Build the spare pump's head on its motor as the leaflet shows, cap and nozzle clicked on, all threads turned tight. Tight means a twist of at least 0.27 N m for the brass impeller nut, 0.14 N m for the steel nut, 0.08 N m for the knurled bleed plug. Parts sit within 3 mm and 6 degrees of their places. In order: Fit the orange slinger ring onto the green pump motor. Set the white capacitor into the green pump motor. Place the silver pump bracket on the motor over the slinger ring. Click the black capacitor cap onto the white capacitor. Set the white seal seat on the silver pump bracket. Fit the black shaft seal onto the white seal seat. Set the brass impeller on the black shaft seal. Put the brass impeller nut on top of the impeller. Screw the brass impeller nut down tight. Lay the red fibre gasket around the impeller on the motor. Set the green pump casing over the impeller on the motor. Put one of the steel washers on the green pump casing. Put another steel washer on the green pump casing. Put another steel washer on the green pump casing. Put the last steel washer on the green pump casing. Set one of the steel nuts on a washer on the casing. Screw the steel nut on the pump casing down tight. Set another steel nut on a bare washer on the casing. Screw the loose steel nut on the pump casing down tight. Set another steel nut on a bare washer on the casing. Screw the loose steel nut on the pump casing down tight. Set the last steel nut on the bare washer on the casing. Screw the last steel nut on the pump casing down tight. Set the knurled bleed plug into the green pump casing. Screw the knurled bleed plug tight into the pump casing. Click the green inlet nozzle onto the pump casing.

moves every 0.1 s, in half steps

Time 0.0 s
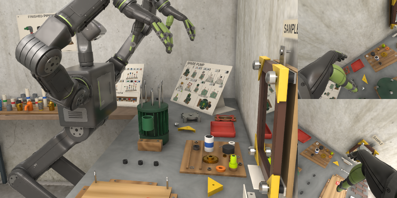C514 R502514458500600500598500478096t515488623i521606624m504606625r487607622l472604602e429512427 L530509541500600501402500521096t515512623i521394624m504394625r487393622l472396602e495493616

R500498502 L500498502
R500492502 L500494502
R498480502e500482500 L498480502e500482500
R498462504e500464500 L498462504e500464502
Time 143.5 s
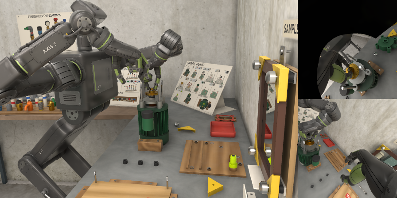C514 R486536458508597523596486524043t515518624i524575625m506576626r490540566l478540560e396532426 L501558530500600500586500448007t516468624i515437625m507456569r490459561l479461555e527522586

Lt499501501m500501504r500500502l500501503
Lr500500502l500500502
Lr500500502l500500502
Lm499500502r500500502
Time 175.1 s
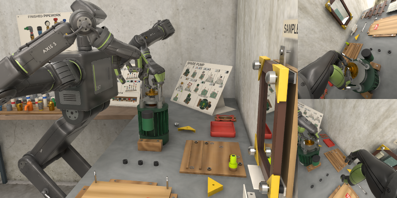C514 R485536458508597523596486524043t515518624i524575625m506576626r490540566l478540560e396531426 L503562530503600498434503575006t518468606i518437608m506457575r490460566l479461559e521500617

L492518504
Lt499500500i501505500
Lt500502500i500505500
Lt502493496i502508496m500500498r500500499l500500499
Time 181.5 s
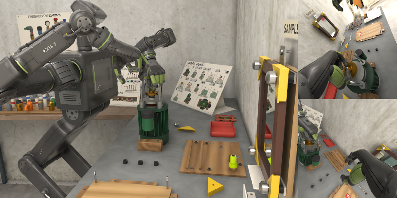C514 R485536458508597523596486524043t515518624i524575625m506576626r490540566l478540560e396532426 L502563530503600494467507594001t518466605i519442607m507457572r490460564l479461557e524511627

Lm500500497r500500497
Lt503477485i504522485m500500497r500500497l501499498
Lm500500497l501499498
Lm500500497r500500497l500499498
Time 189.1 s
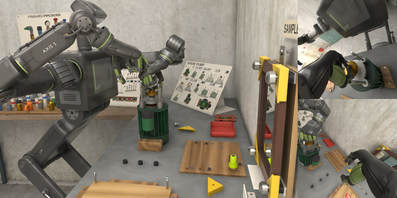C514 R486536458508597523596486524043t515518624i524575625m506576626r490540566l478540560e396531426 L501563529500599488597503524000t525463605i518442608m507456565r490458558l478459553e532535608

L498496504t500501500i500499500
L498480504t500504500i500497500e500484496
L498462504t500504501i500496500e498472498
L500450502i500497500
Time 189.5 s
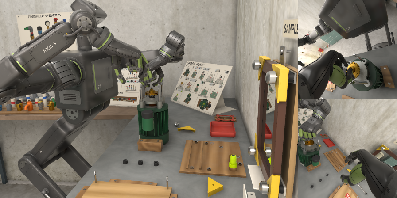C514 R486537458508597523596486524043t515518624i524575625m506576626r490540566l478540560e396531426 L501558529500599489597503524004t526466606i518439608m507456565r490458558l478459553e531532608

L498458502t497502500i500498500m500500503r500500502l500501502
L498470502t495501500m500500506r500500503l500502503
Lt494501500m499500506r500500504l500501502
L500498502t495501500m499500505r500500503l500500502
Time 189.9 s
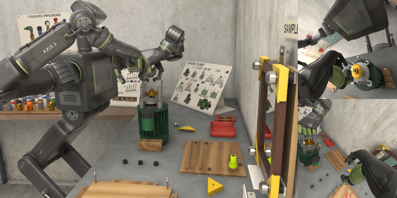C514 R486536458508597523596486524043t515518624i524575625m506576626r490540566l478540560e396532426 L501553529500599489597503523006t520468606i518437608m506456571r490458562l478460555e531529607

Lm500500503l501500502
L498498502t498501500m500500502r500500502
Lm500500502r500500502l501500502
L498496502l500500502
L498486502
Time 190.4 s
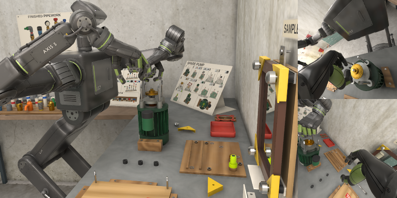C514 R486536458508597523596486524043t515518624i524575625m506576626r490540566l478540560e396532426 L501553529500599489597503523007t518469606i518437608m506456574r490458564l478460558e531529607

L498476504r500501501
L500472504
L500472502l501501501
L498482502r500501501
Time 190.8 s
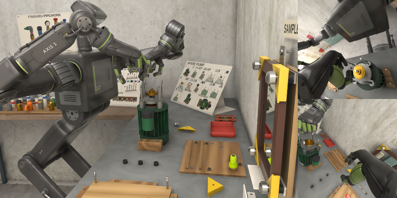C514 R486536458508597523596486524043t515518624i524575625m506576626r490540566l478540560e396532426 L501547529500599489597503523007t518469606i518437608m506456574r490459565l478461559e531527606

hold
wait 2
Lt500501501i499498502
Lt500508509i499490511m499499511
Lt501519517i500475517m499490532
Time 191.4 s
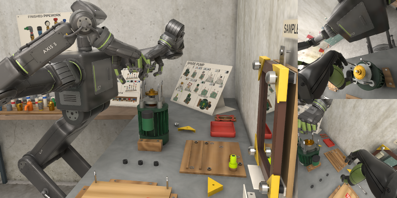C514 R486536458508597523596486524043t515518624i524575625m506576626r490540566l478540560e396532426 L501547529500599489597503523014t518473611i517431615m506457580r490460566l479461560e531526606

Lt499534516i504464513m498461547
Lt498533509i504471506m500441539
Lt498524501i504485500m501454519
Lt498512498i504493499m502472503
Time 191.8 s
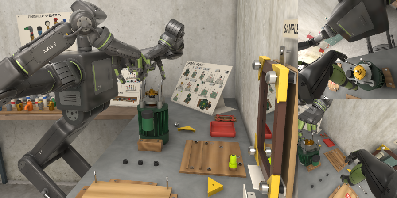C514 R486536458508597523596486524043t515518624i524575625m506576626r490540566l478540560e396532426 L501547529500599489597503523093t516509624i521398625m505403626r490460566l479461560e531526606

Lm501488499
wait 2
Lm500499500
hold
L502492504500496500500t500499500i500501500m500501500
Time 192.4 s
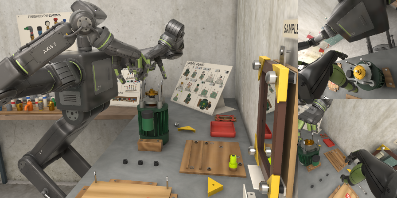C514 R486536458508597523596486524043t515518624i524575625m506576626r490540566l478540560e396532426 L501547529500599489597503523096t515512623i524394624m506394625r490460566l479461560e531526606

L511480509500490500500
L525462519500478500500
L546444534502460500500e491466551
L565436547504444502500e484460573
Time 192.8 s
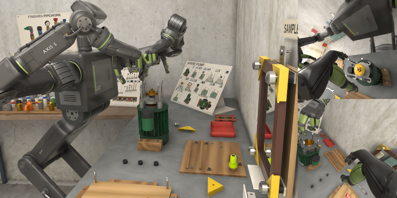C514 R486536458508597523596486524043t515518624i524575625m506576626r490540566l478540560e396532426 L507540532501599490592503540096t515511623i524395624m506394625r490460566l479461560e530522612

L581444558504432502500
L589462561504424504500
L596478565504422504500
L598490565504422504500
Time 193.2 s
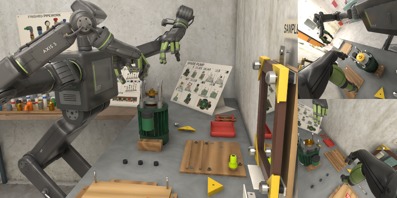C514 R486536458508597523596486524043t515518624i524575625m506576626r490540566l478540560e396532426 L526531545503600494558503582096t515511623i524395624m506395625r490460566l479461560e525518630

L594496563502424504500e470496570
L592498563502424504500e469494562
L590498563502424504500e473498552
L585500559500424504500e476500541
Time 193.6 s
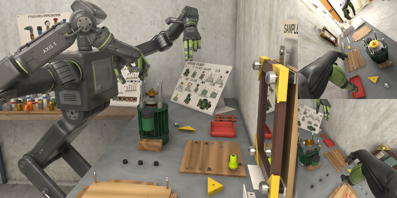C514 R486536458508597523596486524043t515518624i524575625m506576626r490540566l478540560e396531426 L546531558501600498504502600096t515511623i524395624m506395625r490460566l479461560e519518643

L587500557500422504500e478496533
L583502556500424504500
L579506554498424504500
L573514550498424504500
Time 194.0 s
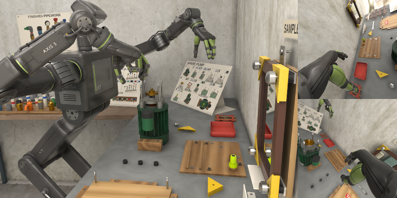C514 R486536458508597523596486524043t515518624i524575625m506576626r490540566l478540560e396532426 L564532570499600497449502586096t515511623i524395624m506395625r490460566l479461560e516517649

L567520546498422504500
L560528541496422502500e492496508
L554538537496424502500
L550546535496424502500
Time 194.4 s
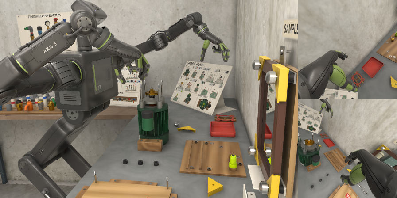C514 R486536458508597523596486524043t515518624i524575625m506576626r490540566l478540560e396532426 L578538579499600493410502543096t515511623i524395624m506395625r490460566l479461560e514517651

L544554532496424502500
L540562528496422500500
L533572522496424500500e517506479
L529582520494424500500e521508473
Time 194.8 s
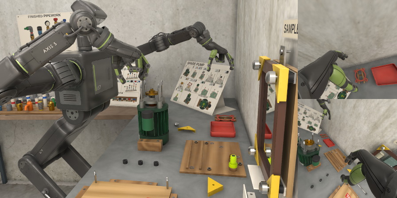C514 R486536458508597523596486524043t515518624i524575625m506576626r490540566l478540560e396532426 L587550585502600491400501494096t515511623i524395624m506395625r490460566l479461560e517519648

L523596517494422498500e526516465
L519606515496422498500
L515614513496422498500
L513620511496424498500
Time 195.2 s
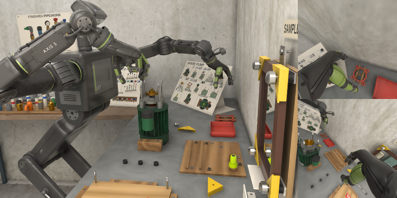C514 R486536458508597523596486524043t515518624i524575625m506576626r490540566l478540560e396532426 L593571588508599490420501440096t515511623i524395624m506395625r490460566l479461560e523525639

L513622511496430496500e535550436
L513614509498438496500e527552438
L509596510498452496500e521550447
L506576506498468498500e514540459
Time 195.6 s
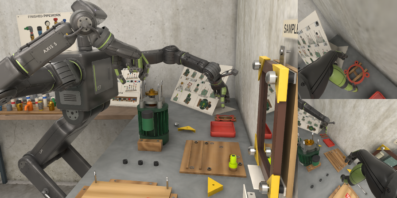C514 R486536458508597523596486524043t515518624i524575625m506576626r490540566l478540560e396532426 L596599590515599494461500408096t515511623i524395624m506395625r490460566l479461560e529536626

L502554504
L500534502500496498500
L498514502
hold
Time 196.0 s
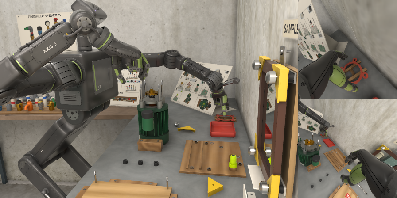C514 R486536458508597523596486524043t515518624i524575625m506576626r490540566l478540560e396532426 L597608590517598495467501406096t515511623i524395624m506395625r490460566l479461560e530540623

hold
hold
hold
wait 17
L498510500
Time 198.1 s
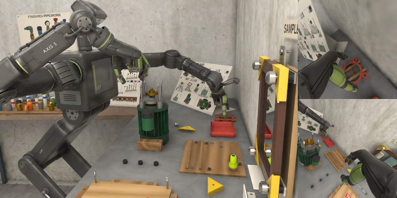C514 R486536458508597523596486524043t515518624i524575625m506576626r490540566l478540560e396532426 L597608590517598495467501406096t515511623i524395624m506395625r490460566l479461560e530540623

L498522500
L500528502
L500528502
L498526500
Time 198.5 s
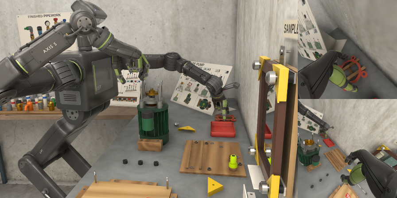C514 R486536458508597523596486524043t515518624i524575625m506576626r490540566l478540560e396532426 L597614590517598495467501406096t515511623i524395624m506395625r490460566l479461560e530543622

L498522500
L498510502
hold
hold
Lt500491501i500507501m500506500
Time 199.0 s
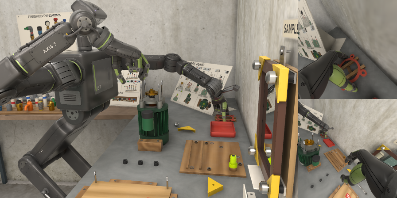C514 R486536458508597523596486524043t515518624i524575625m506576626r490540566l478540560e396532426 L597616590517598495467501406096t515511623i524395624m506395625r490460566l479461560e530545621

Lt500490501i500509501
Lt500491501m500506500
Lt500493500i500506500m500506500
Lt500498500i500501500m500506500
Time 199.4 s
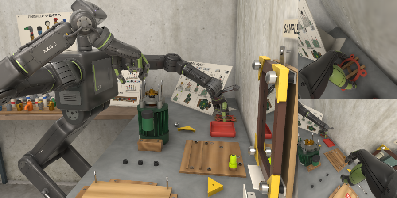C514 R486536458508597523596486524043t515518624i524575625m506576626r490540566l478540560e396532426 L597616590517598495467501406085t515502624i524403625m506401625r490460566l479461560e530545621

Lm500506500
Lm500506501
Lt500491501i499505501m500502501
Lt500481501i499510501m500506501r500500497l500499498
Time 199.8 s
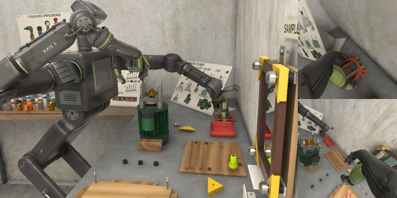C514 R486536458508597523596486524043t515518624i524575625m506576626r490540566l478540560e396532426 L597616590517598495467501406083t516502624i524403625m506405625r490460566l479461560e530545621

Lt501472500i499514502m500510500l501500497
Lt501472499i499515501m500511499r500500497
Lt501474499m500511499r500500497l501499497
Li498517501r500500497l501500497
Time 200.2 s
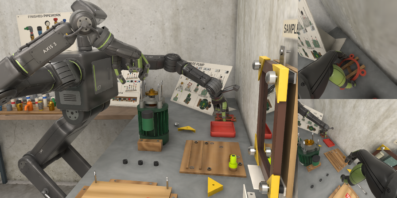C514 R486536458508597523596486524043t515518624i524575625m506576626r490540566l478540560e396532426 L597616590517598495467501406078t515498624i525403625m506406625r490460563l479461557e530545621

hold
Lt502475499r500500497l500500498
hold
L498488502r500499497l500499498
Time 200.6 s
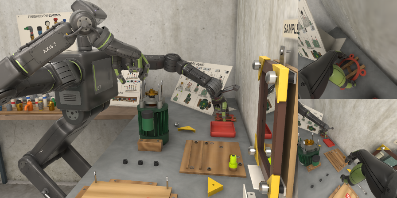C514 R486536458508597523596486524043t515518624i524575625m506576626r490540566l478540560e396532426 L597616590517598495467501406077t515498625i525403625m506407625r490460559l479460554e530545621

L498472502500502500500
L494448498500506500500e499468514
L481428489500514500500m501504500r500499499l500499499e495456526
L457416476498534500500e487450549
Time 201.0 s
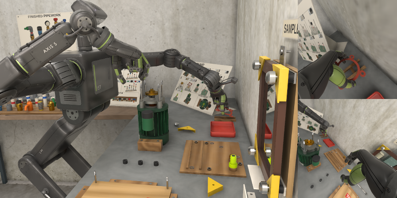C514 R486536458508597523596486524043t515518624i524575625m506576626r490540566l478540560e396532426 L594604588516598494459501409075t515497625i525403625m506412625r490459557l479459552e529539625

L434408462498556500500
L423406456498570500500t503475499i498518502r499499499l500499499
L423406454498578500500
L425410456498580500500e462464566
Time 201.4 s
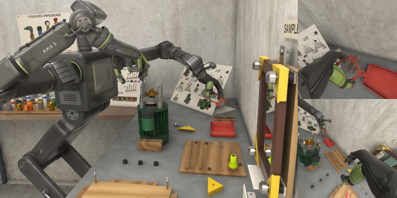C514 R485536458508597523596486524043t515518624i524575625m506576626r490540566l478540560e396532426 L578585579511598485419500441075t515497625i525402625m506411625r490458556l478458551e523529640

L432414458496580500500e461468558
L434416460496580500500
L438420461496580500500
L440422461498580500500
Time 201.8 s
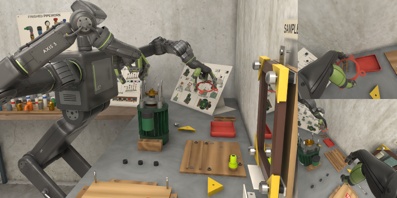C514 R486536458508597523596486524043t515518624i524575625m506576626r490540566l478540560e396532426 L564568570500598480400500497075t515497625i525402625m506411625r490458556l478458551e515524652

L440422461498580500500
L440428459498580502500
L438434459496580502500e492486504
L436444457496578502500e502488494
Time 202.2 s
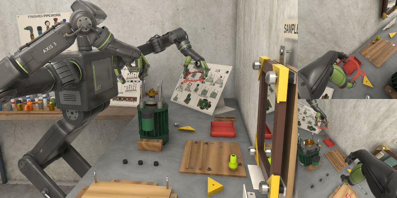C514 R486536458508597523596486524043t515518624i524575625m506576626r490540566l478540560e396532426 L551555562489598483412499547075t515497625i525402625m506411625r490458556l478458551e512522655

L431450454498578502500e511488483
L425460448498580502500
L421468444498580502500
L415480443500580502500
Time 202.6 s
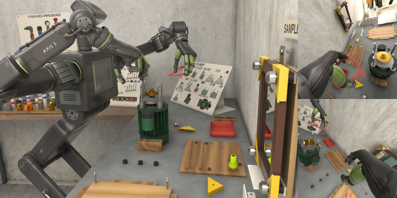C514 R486536458508597523596486524043t515518624i524575625m506576626r490540566l478540560e396532426 L533545550479598493460498592075t515497625i525402625m506411625r490458556l478458551e516520649

L404488437500580502500t504476498i497520501r500499499
L396496434500578502500e540492420
L396500434500572502500e537492410
L405502439500562502500e533496410
